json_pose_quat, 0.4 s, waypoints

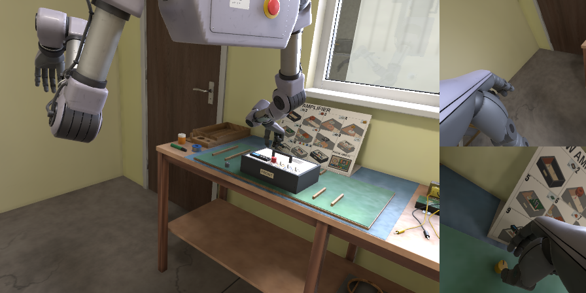R 399 -592 64, 0 0 -100, 4 -100 0, 30, tips 15 24 124, 22 69 125, 5 69 125, -11 40 66, -27 38 59. L 440 320 353, 0 0 -100, -100 0 0, 96, tips 15 12 123, 26 -105 124, 5 -106 125, -16 -106 122, -40 -102 103. Base. Camera -635 444 536, 77 -54 -32, -55 -83 7
{"right": {"position": [0.399, -0.592, 0.064], "rotation": [0.000, 1.000, 0.021, 0.001], "gripper": 0.030, "thumb": [0.015, 0.024, 0.124], "index": [0.022, 0.069, 0.125], "middle": [0.005, 0.069, 0.125], "ring": [-0.011, 0.040, 0.066], "little": [-0.027, 0.038, 0.059]}, "left": {"position": [0.440, 0.320, 0.353], "rotation": [0.001, 0.708, -0.707, -0.001], "gripper": 0.096, "thumb": [0.015, 0.012, 0.123], "index": [0.026, -0.105, 0.124], "middle": [0.005, -0.106, 0.125], "ring": [-0.016, -0.106, 0.122], "little": [-0.040, -0.102, 0.103]}, "base": [0.000, 0.000, 0.000]}

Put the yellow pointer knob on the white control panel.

{"right": {"position": [0.399, -0.592, 0.029], "rotation": [0.000, 1.000, 0.017, 0.001], "gripper": 0.031, "thumb": [0.015, 0.023, 0.124], "index": [0.023, 0.070, 0.125], "little": [-0.028, 0.038, 0.059]}}
